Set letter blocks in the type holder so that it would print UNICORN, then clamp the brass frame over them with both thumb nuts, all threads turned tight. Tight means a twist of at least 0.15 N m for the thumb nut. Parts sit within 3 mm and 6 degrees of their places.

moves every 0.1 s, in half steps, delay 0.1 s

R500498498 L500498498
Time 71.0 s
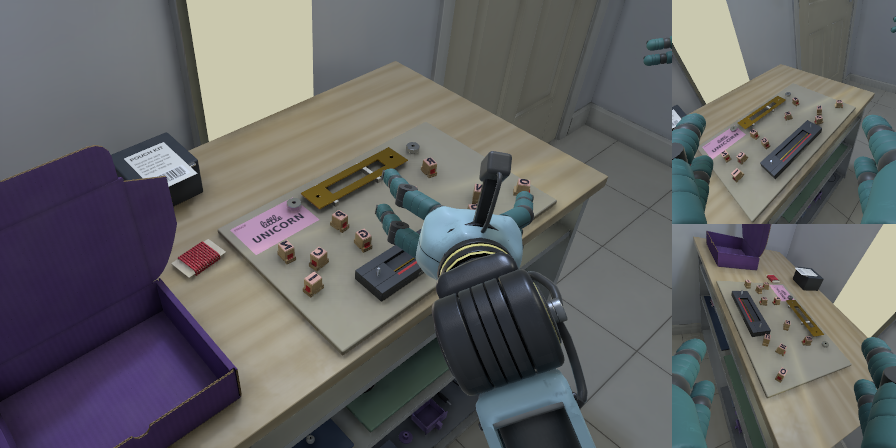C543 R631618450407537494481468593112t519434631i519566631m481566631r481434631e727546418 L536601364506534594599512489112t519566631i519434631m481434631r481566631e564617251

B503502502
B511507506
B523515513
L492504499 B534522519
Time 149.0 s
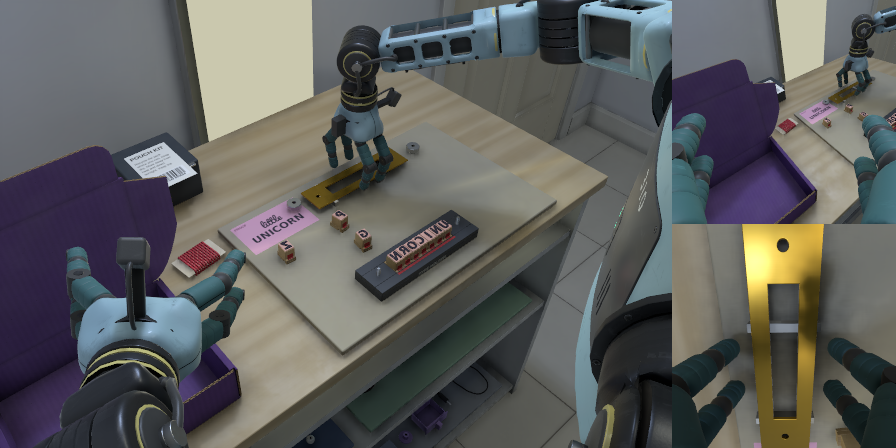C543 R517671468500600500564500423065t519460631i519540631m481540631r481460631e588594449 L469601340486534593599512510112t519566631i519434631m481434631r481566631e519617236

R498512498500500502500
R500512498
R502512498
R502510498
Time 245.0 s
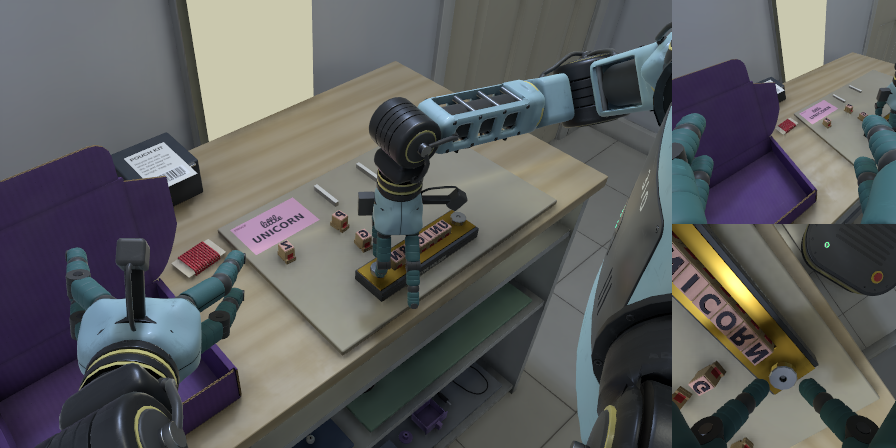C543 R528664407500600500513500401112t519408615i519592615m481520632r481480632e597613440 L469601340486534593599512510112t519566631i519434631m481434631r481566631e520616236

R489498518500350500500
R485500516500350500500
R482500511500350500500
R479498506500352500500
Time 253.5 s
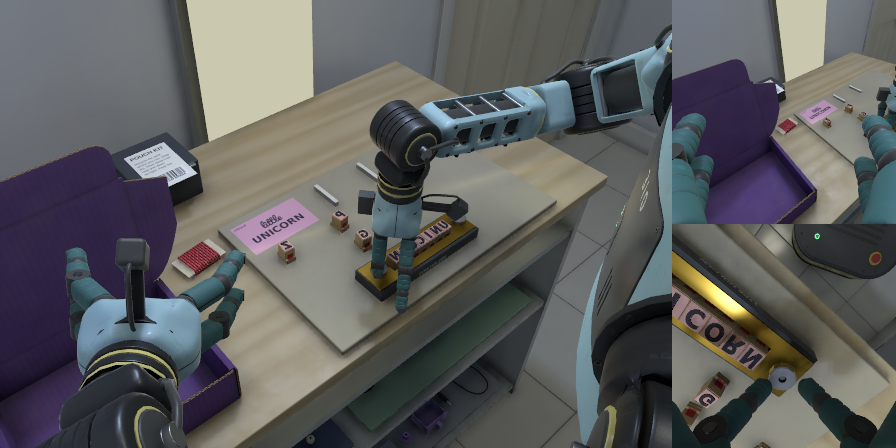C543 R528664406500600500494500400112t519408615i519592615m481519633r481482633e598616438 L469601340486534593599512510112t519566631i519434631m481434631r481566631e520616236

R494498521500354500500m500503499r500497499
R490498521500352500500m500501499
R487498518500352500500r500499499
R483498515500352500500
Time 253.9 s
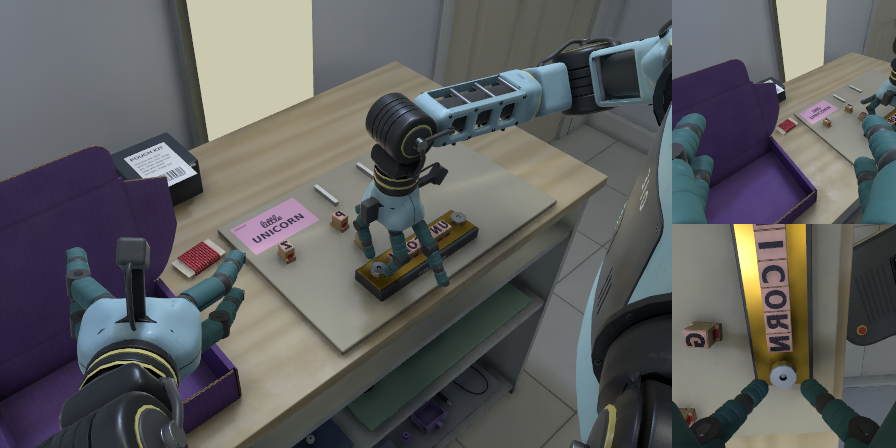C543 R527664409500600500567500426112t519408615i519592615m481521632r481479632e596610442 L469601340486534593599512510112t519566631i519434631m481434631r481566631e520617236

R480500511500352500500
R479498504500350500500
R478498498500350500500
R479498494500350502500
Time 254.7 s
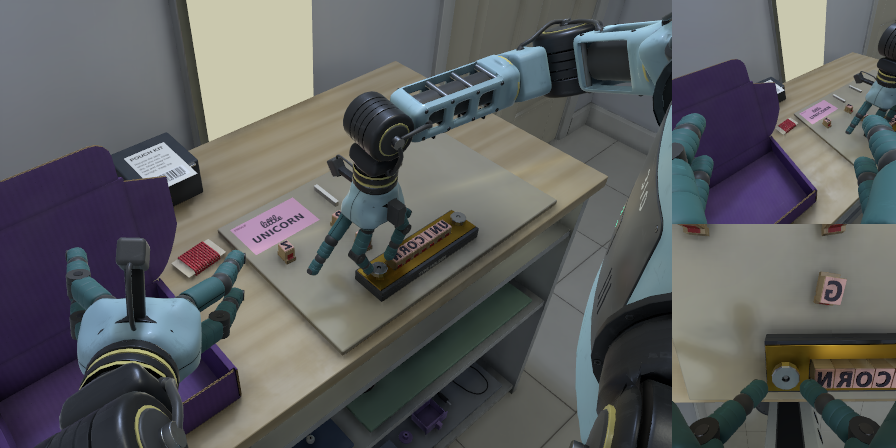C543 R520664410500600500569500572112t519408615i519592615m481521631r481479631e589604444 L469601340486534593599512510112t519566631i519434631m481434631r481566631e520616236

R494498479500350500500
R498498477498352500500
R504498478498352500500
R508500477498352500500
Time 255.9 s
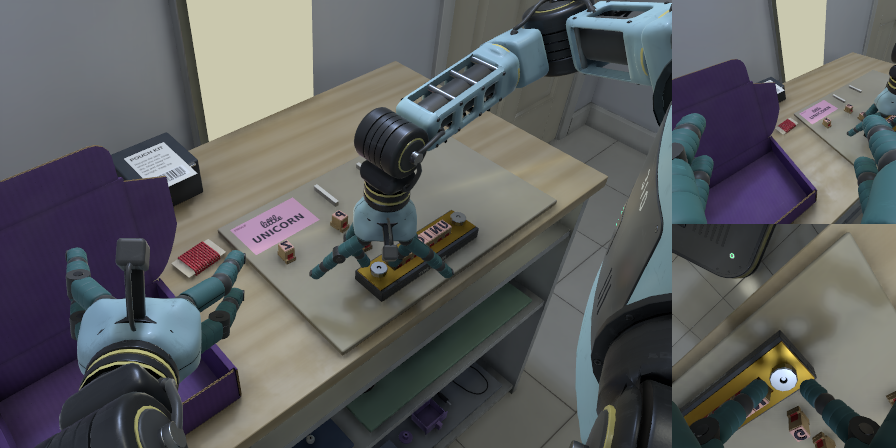C543 R524664402500600500401500490112t519408615i519592615m481521631r481479631e585596447 L469601340486534593599512510112t519566631i519434631m481434631r481566631e520617236

R506512501
R502508500
hold
Rr500499500
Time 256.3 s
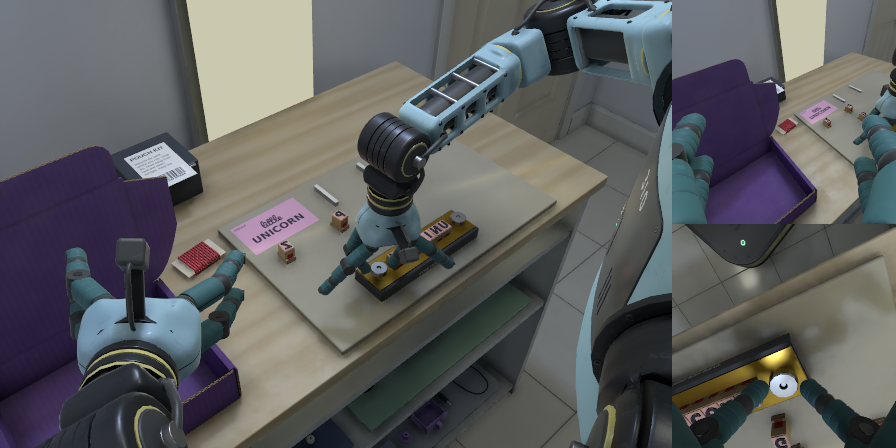C543 R525666402500600500404500473112t519408615i519592615m481521631r481480631e585596447 L469601340486534593599512510112t519566631i519434631m481434631r481566631e520616236

Rr500498500
Rr500497500
hold
Rm500496500r500498500
Rm500497501r500503501
Rm500497501
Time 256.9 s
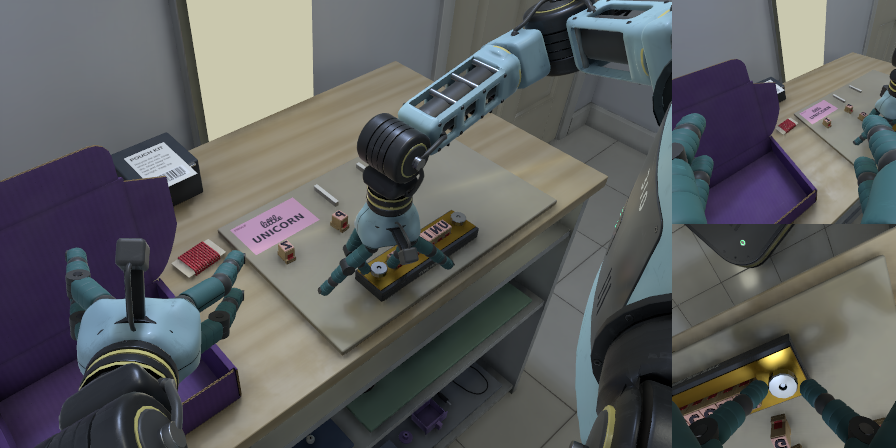C543 R525666402500600500404500473112t519408615i519592615m481520631r481479631e585596447 L469601340486534593599512510112t519566631i519434631m481434631r481566631e520616236

Rm500497501
Rm500496500
Rm500496500
Rm500496500r500502500
Rm500496500
Rr500503500
hold
Rm500496499
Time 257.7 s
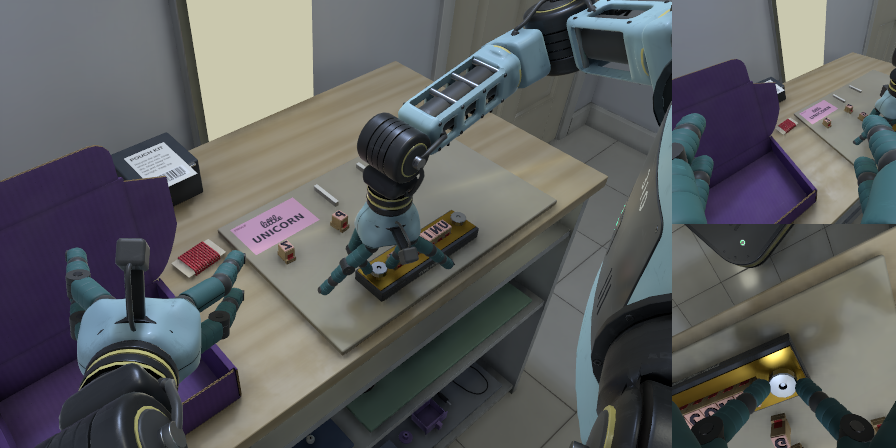C543 R525666402500600500404500473112t519408615i519592615m481517634r481481633e585596447 L469601340486534593599512510112t519566631i519434631m481434631r481566631e520616236

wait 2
R494500499500548500500
R486500500500598500500
R479500502500638500500
R478502508500654500500
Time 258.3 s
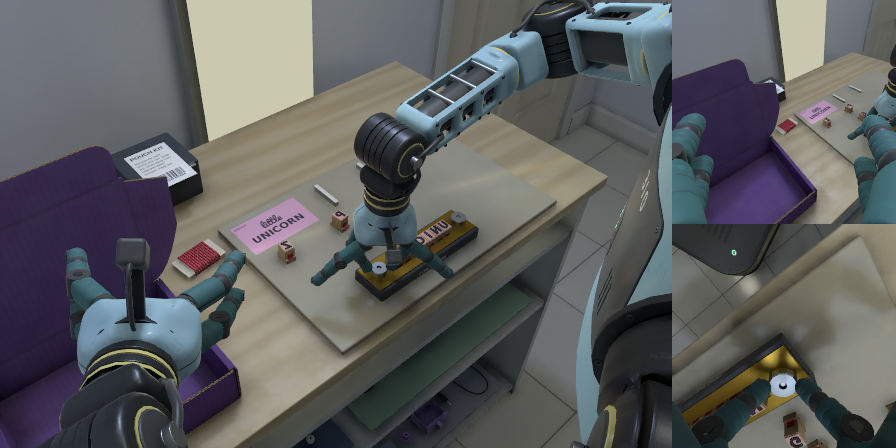C543 R523666402500600500400500502112t519408615i519592615m481517633r481481633e585597446 L469601340486534593599512510112t519566631i519434631m481434631r481566631e520616236

R480502513500660500500
R483502517500662500500
R488500520500662502500
R492500523502662502500
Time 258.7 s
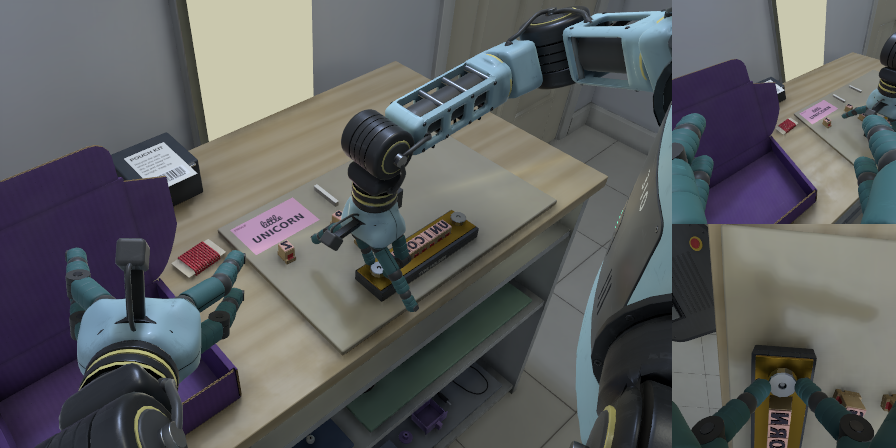C543 R520666404501600500437501578112t519408615i519592615m481516633r481481633e584600445 L469601340486534593599512510112t519566631i519434631m481434631r481566631e520616236

R498500524502662502500
R504500525500662500500
R510502524500662500500
R514502523500660500500
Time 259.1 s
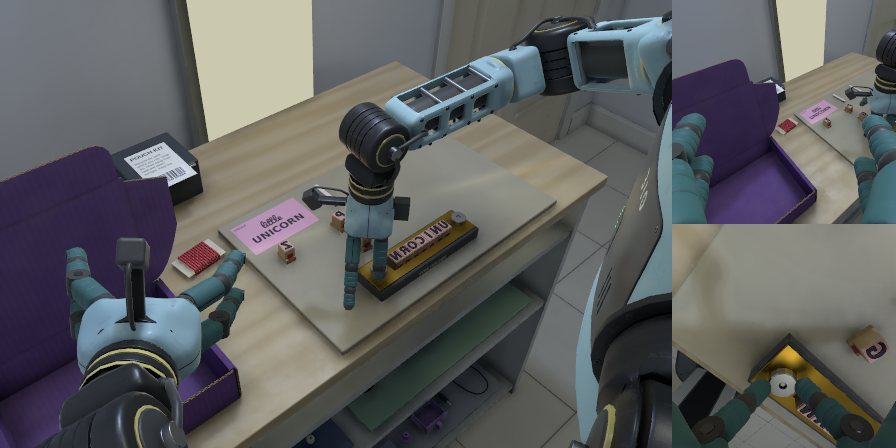C543 R519666408500600500521500598112t519408615i519592615m481517633r481481633e586603444 L469601340486534593599512510112t519566631i519434631m481434631r481566631e520616236

R519502520502660500500
R522500514502662500500
R525500508502662500500
R528500505502662500500
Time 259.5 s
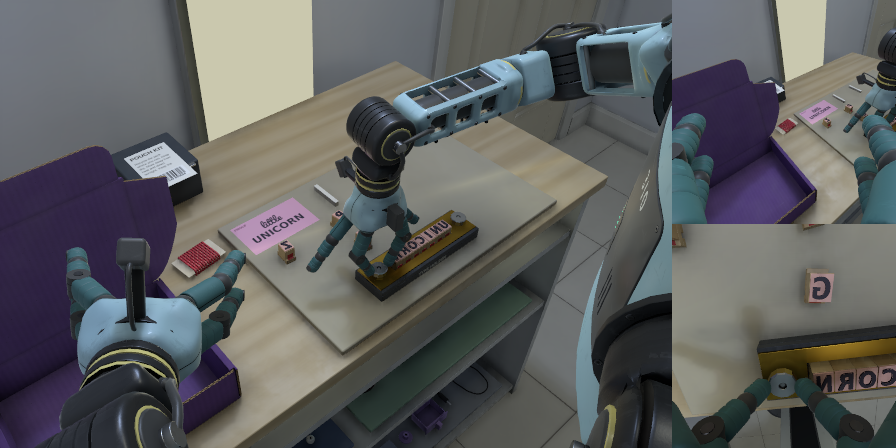C543 R522666411500600500594500535112t519408615i519592615m481516633r481481633e591606444 L469601340486534593599512510112t519566631i519434631m481434631r481566631e520617236

R527500499500662500500
R525500494500662500500
R524500488500662500500
R521500483502660500500
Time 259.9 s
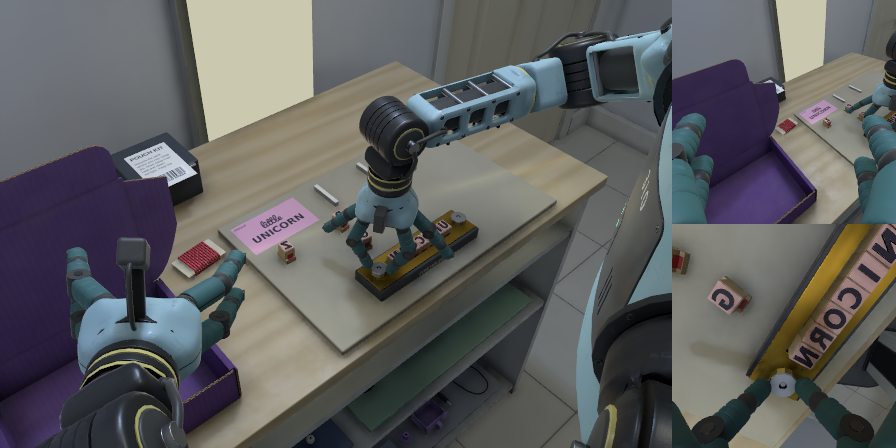C543 R526666411500600500586500449112t519408615i519592615m481517633r481482633e596609442 L469601340486534593599512510112t519566631i519434631m481434631r481566631e520617236

R516502478502660500500
R512502476502662500500
R506502475500662500500
R502500474500654500500
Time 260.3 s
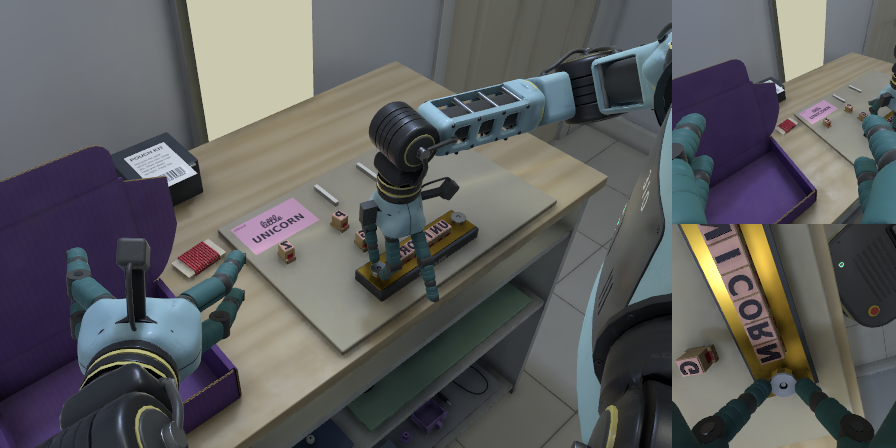C543 R529666408500600501526501404112t519408615i519592615m481517633r481482633e598613440 L469601340486534593599512510112t519566631i519434631m481434631r481566631e520616236

R499500482500612500500
R500500490500564500500
hold
hold
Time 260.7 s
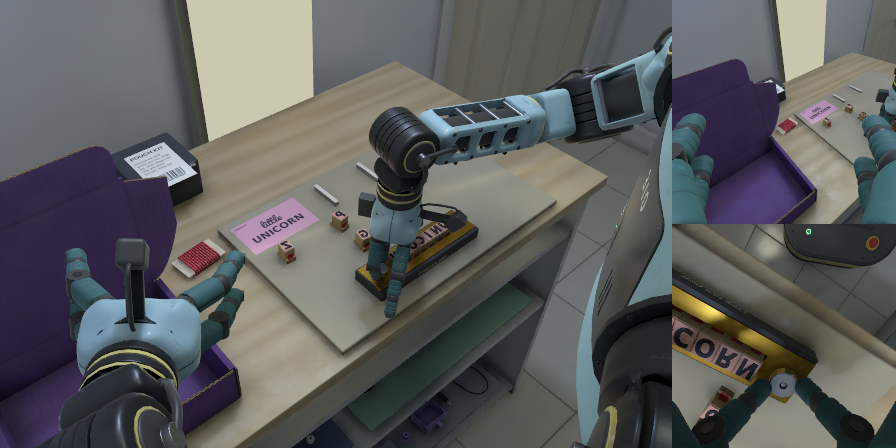C543 R528666405500600500467500406112t519408615i519592615m481517633r481482632e598618436 L469601340486534593599512510112t519566631i519434631m481434631r481566631e519616236

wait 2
Rm500505500r500497500
Rm500504500r500496500
Rr500495500
Rm500502500r500498500
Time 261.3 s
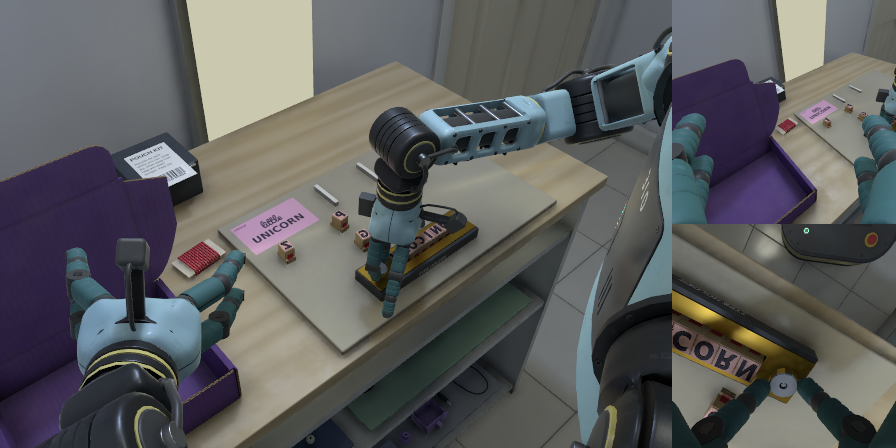C543 R528666405500600500467500406112t519408615i519592615m481519633r481480633e598618435 L469601340486534593599512510112t519566631i519434631m481434631r481566631e520616236

Rm500501500r500499500
Rm500499500r500500501
Rm500499500r500501501
Rr500502501
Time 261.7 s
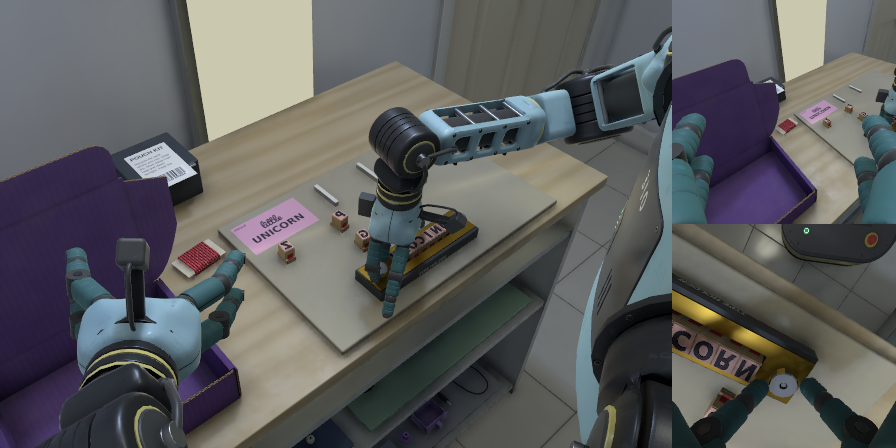C543 R528666405500600500467500406112t519408615i519592615m481520633r481480633e598618435 L469601340486534593599512510112t519566631i519434631m481434631r481566631e520616236

Rr500502500
Rr500501500
Rr500500499
Rr500498499
hold
Rr500499500
R502496500
R502488500
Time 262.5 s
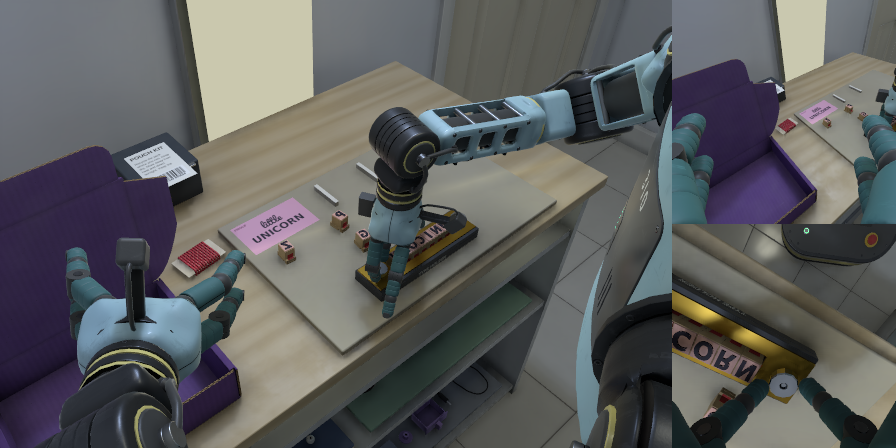C543 R528666405500600500467500406112t519408615i519592615m481520633r481480632e598618435 L469601340486534593599512510112t519566631i519434631m481434631r481566631e520616236

R501484504500478500500
R502484511500436500500m500500499
R503488517500394500500m500502499r500500499
R501494520500370500500
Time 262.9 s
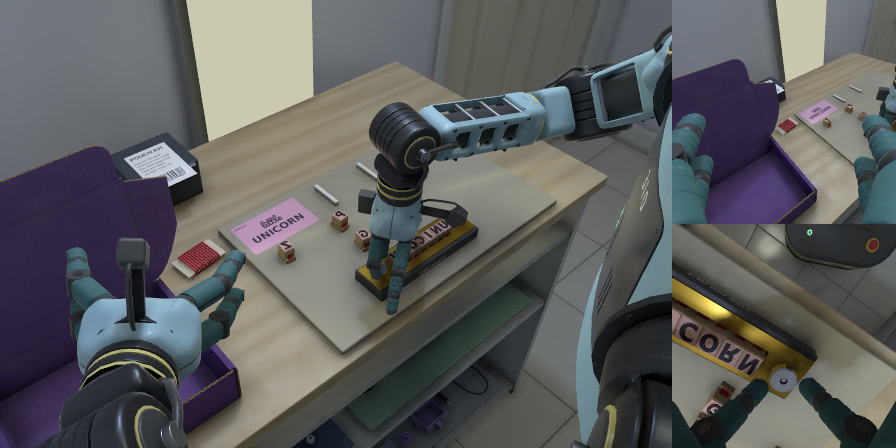C543 R528664406500600500484500401112t519408615i519592615m481520633r481479633e598616438 L469601340486534593599512510112t519566631i519434631m481434631r481566631e520616236

R498496522500360500500m500502499
R492498521500358500500m500500499
R491498519500356500500
R485500516500356500500
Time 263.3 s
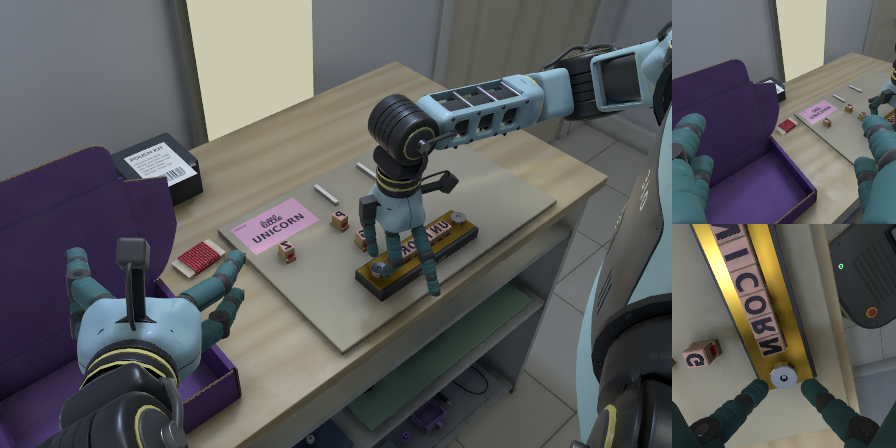C543 R528664409500600501548500412112t519408615i519592615m481522632r481479632e597611441 L469601340486534593599512510112t519566631i519434631m481434631r481566631e520617236

R483500513500356500500
R480498509500356500500
R479498504500356500500
R478498498500356500500
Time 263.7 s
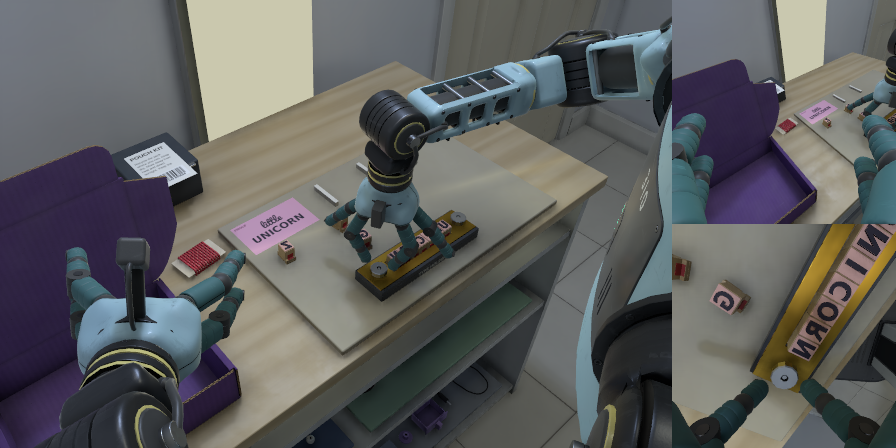C543 R525664411500600500596500473112t519408615i519592615m481521632r481479632e594607443 L469601340486534593599512510112t519566631i519434631m481434631r481566631e520616236

R479498494500356500500
R481498491500356500500
R484500487500356500500
R487504483500356500500
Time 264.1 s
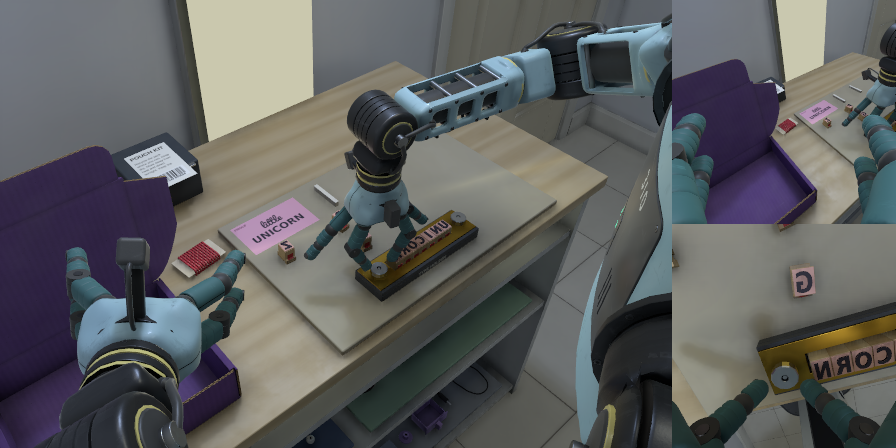C543 R521664411500600500587499549112t519408615i519592615m481521632r481479632e590605444 L469601340486534593599512510112t519566631i519434631m481434631r481566631e520616236

R491510484500380500500
R496516489498422502500
R499516496
hold
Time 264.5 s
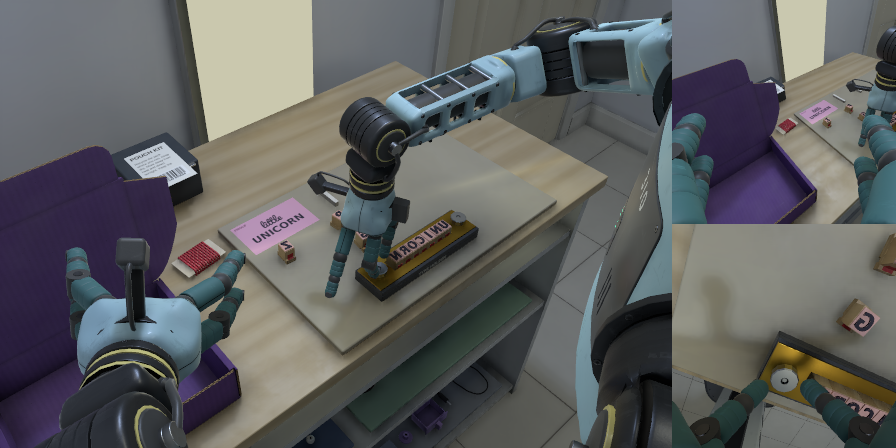C543 R519665408500600501536499593112t519408615i519592615m481521632r481479632e586603444 L469601340486534593599512510112t519566631i519434631m481434631r481566631e520616236

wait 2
R502500498
hold
Rm500495500r500504500
Rm500497501r500503501
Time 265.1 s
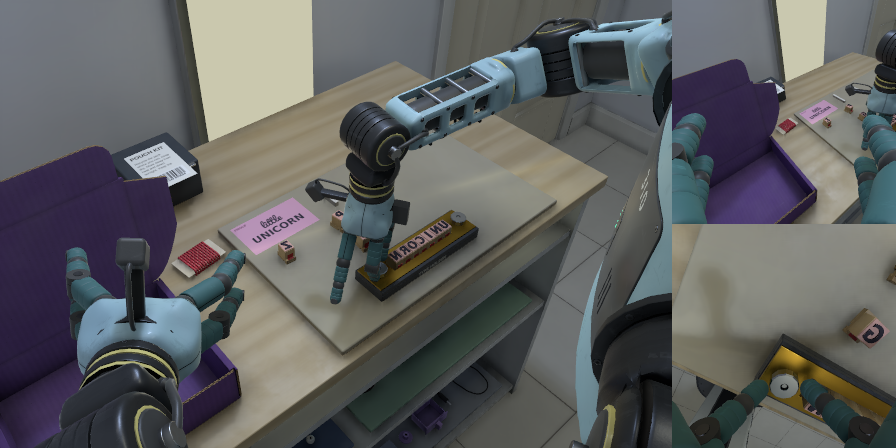C543 R519667408500600500531500595112t519408615i519592615m481521632r481479632e587604444 L469601340486534593599512510112t519566631i519434631m481434631r481566631e520616236

Rm500497501r500503501
Rm500497501r500503501
hold
Rr500503501
Rm500496500r500504500
hold
Rr500504499
Rm500495499
hold
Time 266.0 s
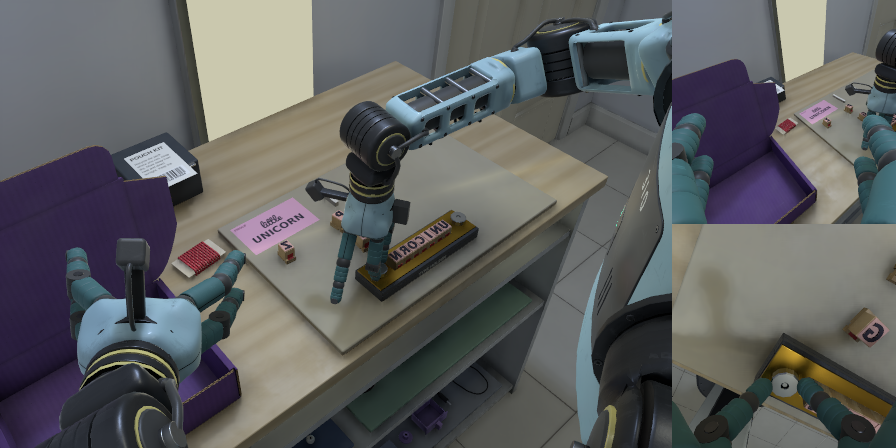C543 R519666408500600500531500595112t519408615i519592615m481518634r481483634e587604444 L469601340486534593599512510112t519566631i519434631m481434631r481566631e520616236

hold
R505502507502542500500
R508502514502586500500
R513502517500622500500
R517502517500636500500
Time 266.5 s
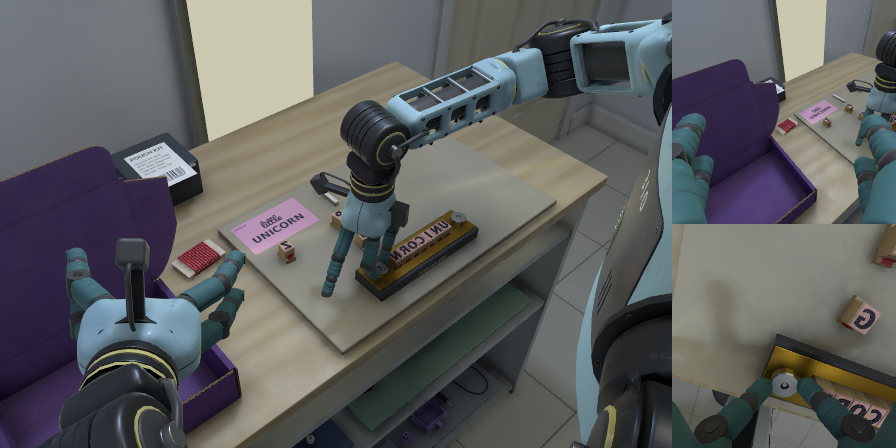C543 R520666409500600500554500584112t519408615i519592615m481518634r481483634e587604444 L469601340486534593599512510112t519566631i519434631m481434631r481566631e520616236

R520502514500640500500
R523502510502642500500
R523502506502642500500
R524502502502642502500
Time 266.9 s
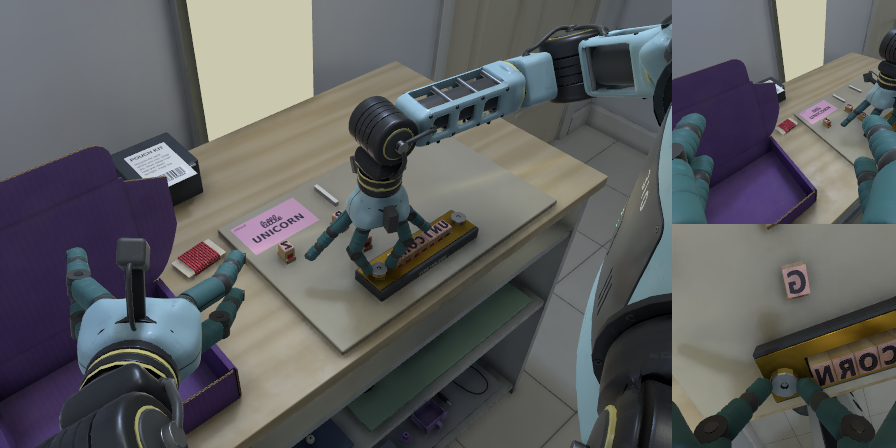C543 R523666411500600500597500524112t519408615i519592615m481518634r481483634e591606444 L469601340486534593599512510112t519566631i519434631m481434631r481566631e520616236

R525502498502642502500
R524502492500642500500
R520504487500642500500
R517502485500636500500
